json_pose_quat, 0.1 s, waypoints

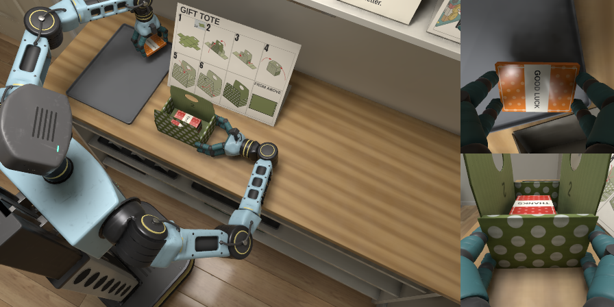R 464 -58 833, -25 95 -17, 97 26 0, 103, tips 19 -58 132, 19 61 131, -19 60 132, -19 -58 132. L 589 341 867, 0 0 -100, 100 -9 0, 84, tips 18 50 131, 19 -50 131, -19 -50 131, -19 50 132. Base. Camera 69 -489 1929, 32 27 -91, 66 -75 1
{"right": {"position": [0.464, -0.058, 0.833], "rotation": [0.510, -0.467, -0.606, -0.393], "gripper": 0.103, "thumb": [0.019, -0.058, 0.132], "index": [0.019, 0.061, 0.131], "middle": [-0.019, 0.060, 0.132], "ring": [-0.019, -0.058, 0.132]}, "left": {"position": [0.589, 0.341, 0.867], "rotation": [0.002, -0.740, -0.673, 0.000], "gripper": 0.084, "thumb": [0.018, 0.050, 0.131], "index": [0.019, -0.050, 0.131], "middle": [-0.019, -0.050, 0.131], "ring": [-0.019, 0.050, 0.132]}, "base": [0.000, 0.000, 0.000]}

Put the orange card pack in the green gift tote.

{"right": {"position": [0.463, -0.058, 0.831], "rotation": [0.507, -0.468, -0.607, -0.393], "gripper": 0.089, "thumb": [0.019, -0.025, 0.133], "index": [0.018, 0.012, 0.131], "middle": [-0.020, 0.022, 0.134], "ring": [-0.020, -0.022, 0.133]}, "left": {"position": [0.558, 0.318, 0.892], "rotation": [0.002, -0.736, -0.677, -0.001], "gripper": 0.070, "thumb": [0.018, 0.039, 0.132], "index": [0.019, -0.032, 0.132], "middle": [-0.019, -0.033, 0.132], "ring": [-0.019, 0.032, 0.132]}, "base": [0.000, 0.001, 0.000]}
